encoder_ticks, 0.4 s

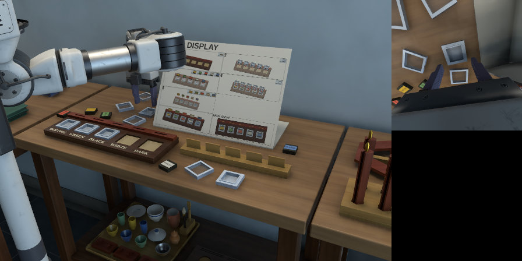R joints 34 90 -97 96 89 -84 56, 755 123 855, 0 -3 -100, 12 -99 3, 66. Torso joints 648. Base. Camera -128 -781 1377, 70 54 -46, 59 -80 -4
2430,3075,940,3139,3059,1089,2683,66,648,0,0,2048

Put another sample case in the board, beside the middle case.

2411,3059,931,3099,3042,1098,2667,66,648,0,0,2048
